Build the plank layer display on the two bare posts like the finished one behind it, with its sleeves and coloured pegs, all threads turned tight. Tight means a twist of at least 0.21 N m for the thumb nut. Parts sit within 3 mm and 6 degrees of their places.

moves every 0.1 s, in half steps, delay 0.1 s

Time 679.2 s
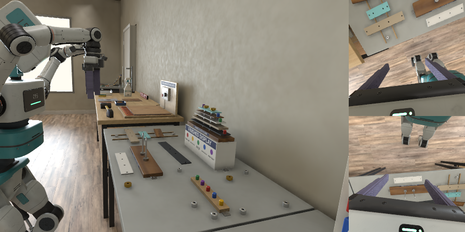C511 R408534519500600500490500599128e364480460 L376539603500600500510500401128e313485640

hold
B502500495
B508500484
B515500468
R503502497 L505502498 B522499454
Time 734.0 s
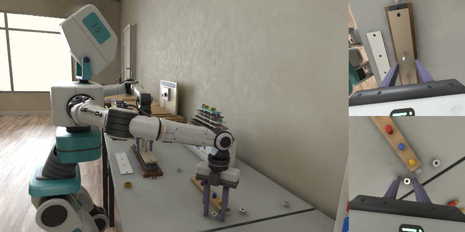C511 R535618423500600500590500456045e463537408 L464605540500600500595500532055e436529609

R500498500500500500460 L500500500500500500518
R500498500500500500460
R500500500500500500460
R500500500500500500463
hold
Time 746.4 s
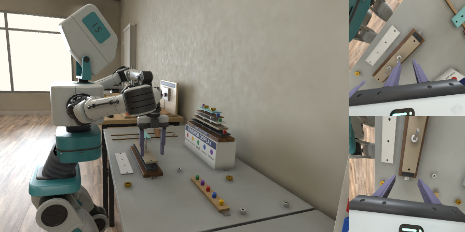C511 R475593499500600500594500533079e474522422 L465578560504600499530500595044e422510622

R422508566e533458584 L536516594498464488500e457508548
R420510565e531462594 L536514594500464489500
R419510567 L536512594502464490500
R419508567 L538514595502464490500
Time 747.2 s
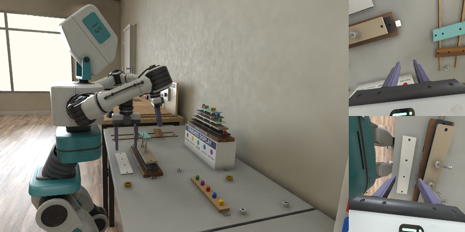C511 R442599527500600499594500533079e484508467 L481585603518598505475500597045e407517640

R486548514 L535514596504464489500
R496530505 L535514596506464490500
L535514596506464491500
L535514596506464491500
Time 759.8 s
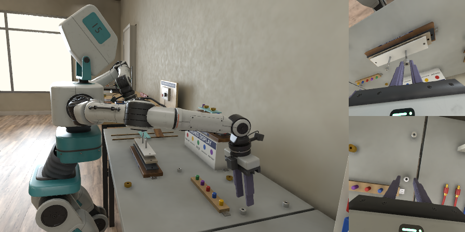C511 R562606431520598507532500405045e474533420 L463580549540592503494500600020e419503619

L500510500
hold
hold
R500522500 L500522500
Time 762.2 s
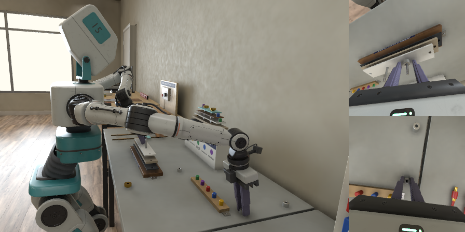C511 R562617431520598507532500405021e475537421 L463596549541591503494500600039e424509618

R485448516 L498438506
R464446537 L497426518
R445460558 L498432532499504502500
R436470569 L497450546500514504500
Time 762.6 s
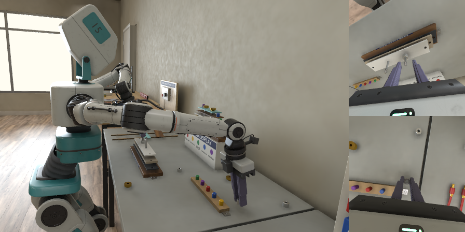C511 R560609434520598507532500405021e471534417 L462587550541591503494500600039e420505621

R432472574e472494474 L493466560501526507539
R429474575e476492480 L493482577501532509500
R429474575 L492494591501534509500
R430476573 L489500599503534510500
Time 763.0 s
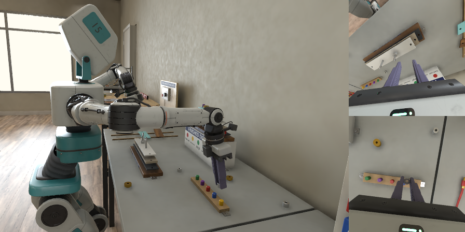C511 R543602451521598506532499405021e464533410 L461576564536593496511500599039e406508636

R430474573 L490502601504534510500e425538554
R430476573 L492504600505534509500e432534540
R429474575 L494506601505534509500e445534530
R429474575 L497510600507534509500e459532522
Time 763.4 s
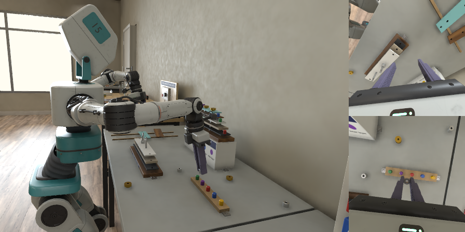C511 R528596468521598506532499405021e462532408 L459577586527596489536500593078e389517649

R432474574 L501512600507536509500e468522515
R432476574 L506516599508536507500e481522510
R430474573 L510520599508534507500e493520506
R430474573 L515524598508534507500e501512503
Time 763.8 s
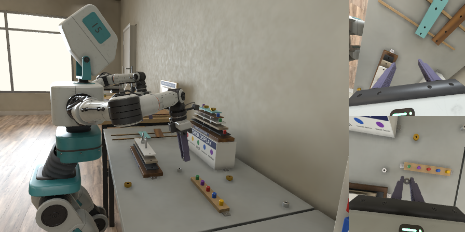C511 R512590484521598506532499405021e466527412 L459579609517598487560500580078e382524653

R432474574 L518526595510534506500e511512500
R432474574 L520530594510534506500e520512497
R430474573 L525534594510536506500
R430474573 L529536595511536504500
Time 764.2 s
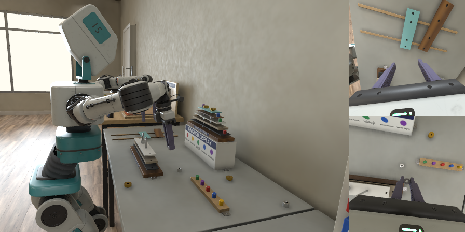C511 R497584500521598506532499405021e472519422 L463585630508599488578501562078e384527653

R430474573e520446573 L529538594511534504500
R429474575e516444579 L532538592511534504500
R432474574e512450582 L532536592512534503500
R438478568e507456580 L531536590511534500500
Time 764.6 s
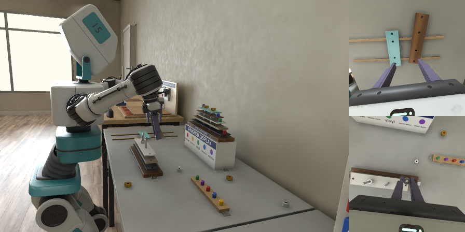C511 R481578517521598506532499405021e477507439 L469593651502600493592501539078e393530651

R446484560e502464572 L529534583511530500500
R462504541 L523536556508520501500
R478520522 L515536527506512500500
R493518508 L508522512
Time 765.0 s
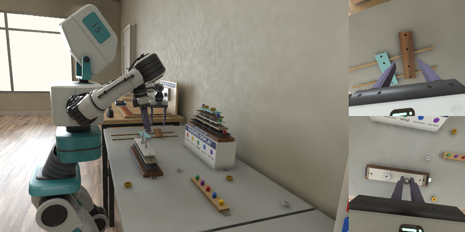C511 R469576530520598506532499405021e478499454 L474601668499600498598501519078e403534646

hold
hold
hold
hold
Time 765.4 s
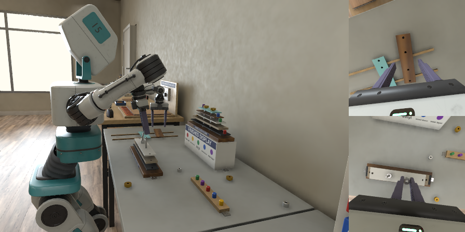C511 R468578531520598507532500405021e478499456 L475604670500600500599500517078e404535646

hold
R500508500
R500518500
R500524500
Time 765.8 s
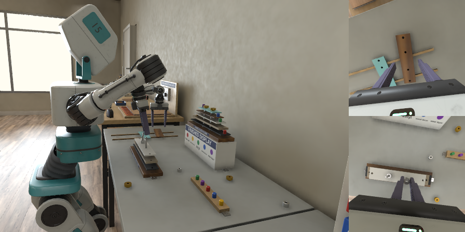C511 R468579531520598507532500405021e479500456 L475604670500600501599500517078e404535646

R500526500
R500516500
hold
hold
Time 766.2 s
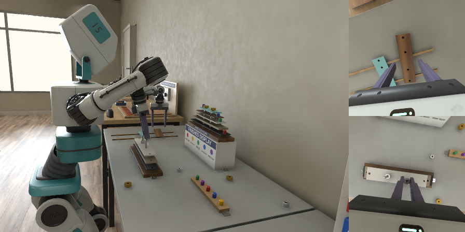C511 R468583531520598507532500405021e480501457 L475604670500600501599500517078e404535646

R500522500 L500524494
R500546500 L499546491
R500554500 L500550496
R500548500 L501540498
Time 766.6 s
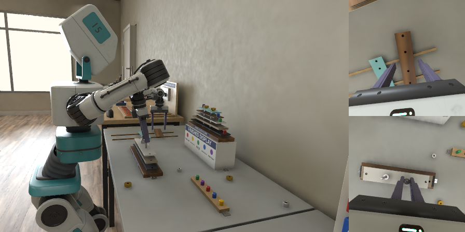C511 R468590531520598506532500405021e481503459 L475611669500600501599500517078e404537646

R500532500 L501526498
R500518500 L500514500
Re497496501 L500506500
hold
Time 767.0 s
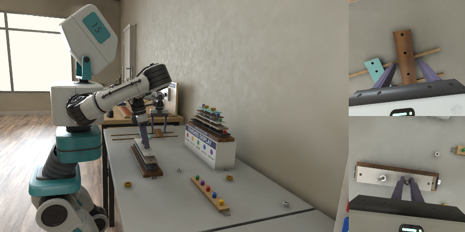C511 R468596531520598507532500405021e483507461 L475616668500600501599500517078e404540646

L500500500
R500502500500500500519 L500500500500500500460
L500500500500500500460
L500500500500500500460
L500500500500500500460
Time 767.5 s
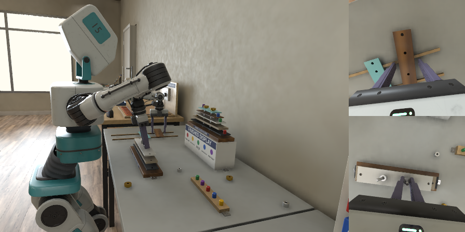C511 R468596531520598507532500405021e483506461 L475616668500600501599500517078e404540646

L500500500500500500490
L500500500500500500490
L500500500500500500490
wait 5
R503472499 L499470497
R509448499 L499436493
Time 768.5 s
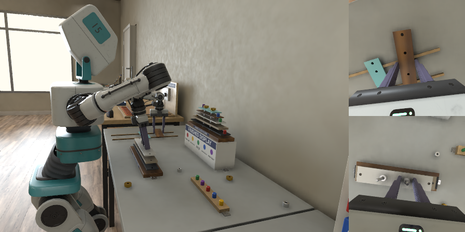C511 R468596531520598507532500405040e483506461 L475616668500600501599500517055e404540646

R531456497 L498414478
R558480495499500502505 L496412462
R584498490 L496422440
R598508485 L495438421498496499500e486462503
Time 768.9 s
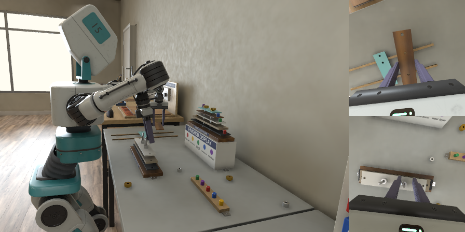C511 R475588530519598507532500405040e482505455 L475599664500600501599500517055e401533647

R601512478501502496500 L493458409e488470502
R601512469502504494500 L490472401497496501500
R600510460502506490500 L491482398497496501500
R598510453504510484500e491516458 L492486396499496502500
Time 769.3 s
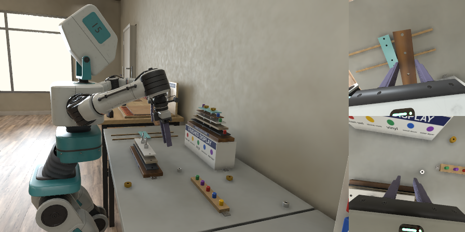C511 R497590525520598507531500405045e483512446 L473589644500600501598499519055e398526648

R594510447505512483500e486514454 L492486396499496502500
R591508439504512484500 L491486398
R586508435502512484500 L491486398498498499500
R586508435502512484500 L491486398498496499500
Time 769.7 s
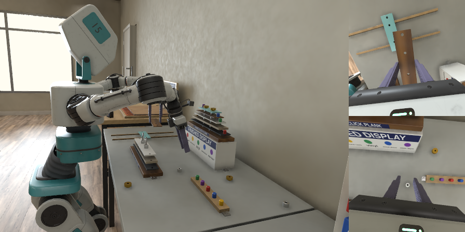C511 R518592513531595508523500403045e480516436 L471586621500600501598500522055e401524646

R584508435502512484500 L491486398497496501500
R585508433502512484500e485516468 L491486398497496501500e535478471
R585508433502512484500 L491486398500496500500e537474465
R585506433502512484500 L491486398500496500500e538478464
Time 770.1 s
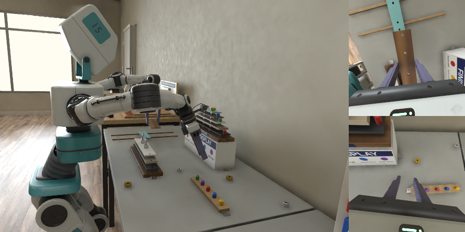C511 R538594499543590506514500401045e477521428 L469583598500600501597500525055e407520641

R585508433502514484500 L491486398e540480458
R587508433500512485500 L491486398498496499500
R587506433500512485500 L491486398
R585506433500512483500 L491484398498498499500
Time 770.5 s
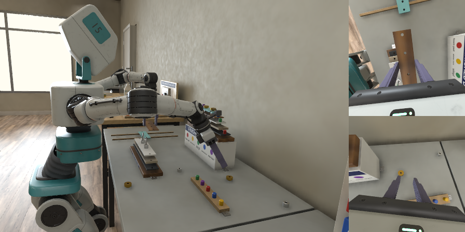C511 R557596483553585502504500400045e475525424 L467580576500600501596500528055e417515631

R585506433500512483500 L491486398497496501500
R585506433500512483500 L493486400
R584506435498512484500 L494488407500496500500
R584506435498512484500 L494494418
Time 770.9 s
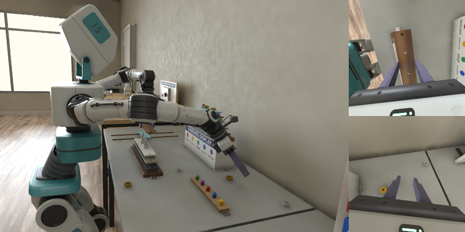C511 R576598468563578497495500400045e476529424 L465576553500600500595500530055e426511617

R584506435500512483500 L494510444
R582506434498512484500 L498524473
R580506439498510484500 L499520491
R571508446499510487500
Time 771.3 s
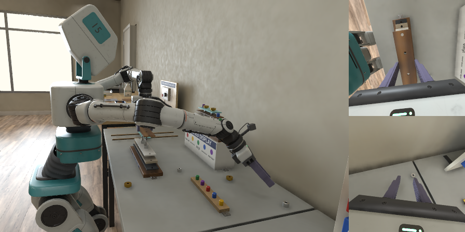C511 R594599452570570490486500401045e481534429 L464578540500600501595500532055e431510607

R550518462499508491500
R528526483499504493500
R512518496
hold
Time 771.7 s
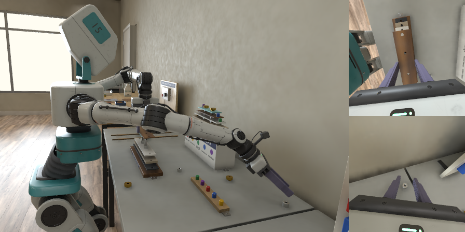C511 R606603443575565485480500402045e485539437 L464579540500600501595500531055e431511607

R500500500
hold
hold
hold
L500508500500498500500
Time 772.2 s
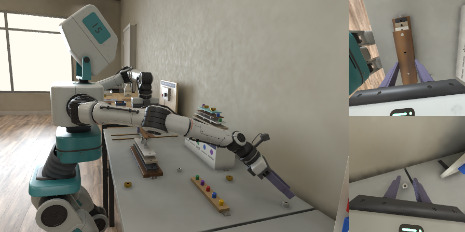C511 R606604443575564485480500402045e485540437 L464579540500600501595500531055e431511607

L500516500
L500522500e501502503
L500524500
L498516499
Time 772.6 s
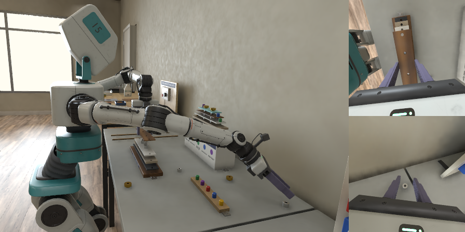C511 R606604443575564485480500402045e485540437 L464583540500600501595500532055e431512607

hold
hold
hold
L501502498511500494500
L499508497519500490500
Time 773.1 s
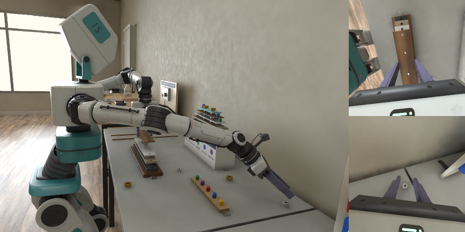C511 R606604443575564485480500402045e485540438 L464584540500600501595500532055e432512607

L499514497514500493500
L499520497
L500520500489498506500
L500514500478500511500
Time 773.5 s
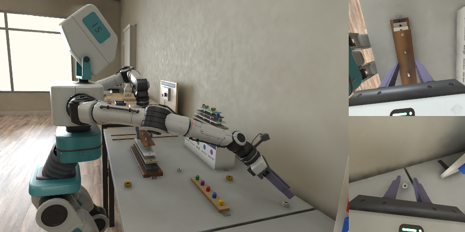C511 R606604443575564485480500402045e485540438 L464587540505599511594491532055e433510602

L499506502484500507500
hold
hold
L502500501
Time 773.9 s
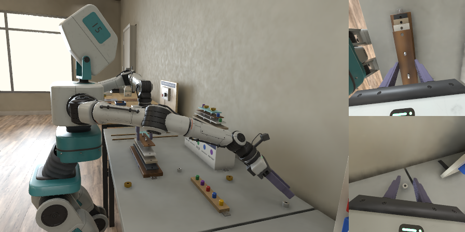C511 R606604443575564485480500402045e485540438 L464589540500600500595500533055e432514608

R499504502 L502502501
R497522503 L500510500
R497542503 L500520500
R499546502 L500518500
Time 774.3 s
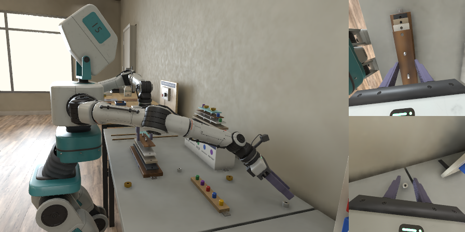C511 R606606444575564485480500402045e485541438 L464590540500600501595499533055e433515607

R499538502 L500510500
R500524500 L500504500
R500514500 L500502500
hold
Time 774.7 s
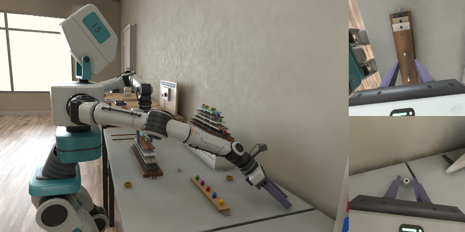C511 R606614444575564485480500402045e486545440 L464593540500600501595499533055e433516607

R500502500
hold
R500500500500500500460 L500502500497500501519
R500500500500500500460
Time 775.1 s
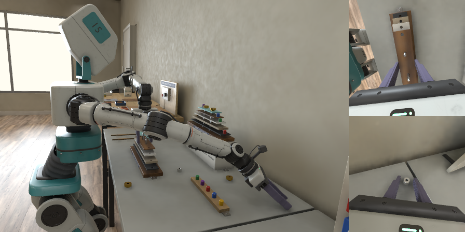C511 R606615444575564485480500402045e486545440 L464593540500600501595500533055e433516607

R500500500500500500460 L500502500500500500500
hold
R500498500500500500465
hold
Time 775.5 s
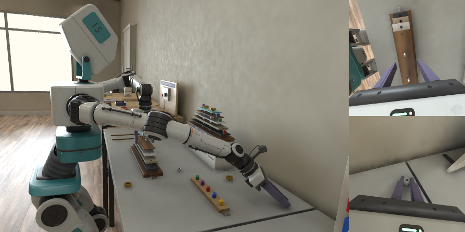C511 R606615444575564485480500402021e486545440 L464593540500600501595500533074e433516607

R500500500
hold
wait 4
R493474506500498500500 L498476506
R481450514500494500500 L495456517
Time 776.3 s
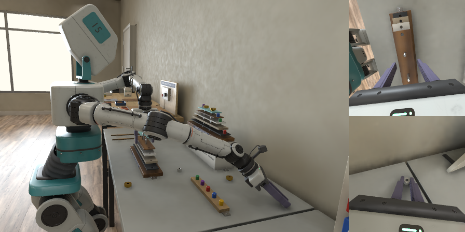C511 R606615444575564485481500402021e486545440 L464593540500600501595500533074e433516608

R460450529500484500500 L487464544
R439464549500472500500 L481484570500500500505
R426474561502466501500e451474424 L478498588
R419478567502462501500e451482433 L476504598
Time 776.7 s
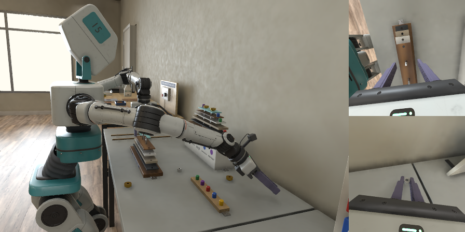C511 R595605452577564496496500400021e480538428 L461586552500600500595500533074e428514616

R418480571499462502500e452492442 L475508600
R416482570499462502500e454498449 L477508601
R417480568502462501500e454500454 L480508600
R414480569502462501500 L481510600
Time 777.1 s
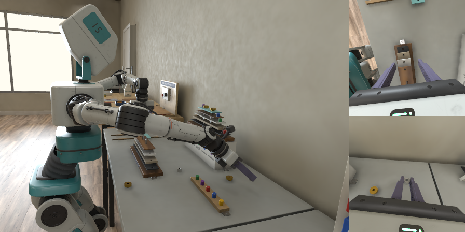C511 R577600467575564518524499403021e469536414 L456588574500600500595500533079e414516634

R414480569499464502500 L485512602
R415480567499464502500 L485514602e430516545
R415480567502462501500 L490514601
R413480567502462501500 L492514600
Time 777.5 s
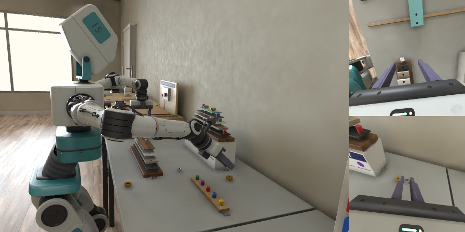C511 R558595482567564537549499413021e461537407 L452591597500600500595500532079e398521646

R412480568500462500500 L494518601
R412480568499462502500 L496518602
R413480567501462503500 L499518601
R411480566502462501500 L499518601
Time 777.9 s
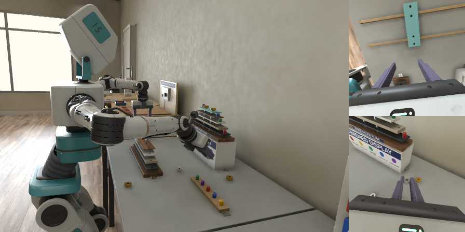C511 R539590497554565554572500430021e455539403 L451594619500600500595500533079e385526653

R412480564500464500500 L499518601e467510508
R412480564500464500500 L499518599
R411478566501462503500 L499516594
R410480563499462502500 L499520584503502499500
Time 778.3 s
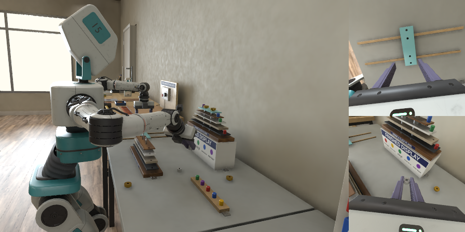C511 R519586511537564567588500453021e454539402 L451598641500600500595500533079e378530655

R410480563500464500500e516482513 L500526558
R411478561502464501500e521476517 L501530530
R412478559502464501500 L500520511
R411480561500464500500
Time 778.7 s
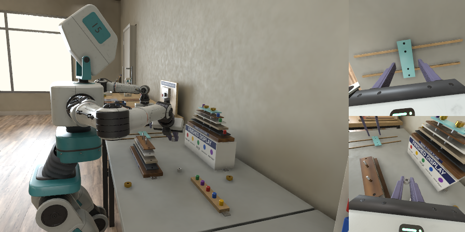C511 R499581525516564575598500479021e458536405 L451604652500600500595500532079e376533655

R409480561500464500500
R412478559499464502500 L500500500
R410478559501464503500
R411480557502464501500
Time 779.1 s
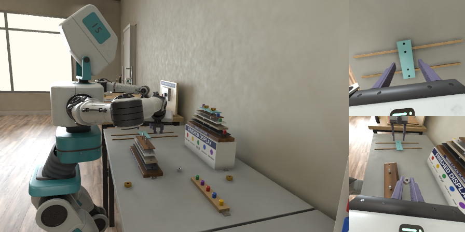C511 R479576538495565576600500506021e466530412 L451604652500600501595499532079e376533655

R419482552502466501500e539470552
R433488544502470501500
R456506530500480500500
R475522514500492500500
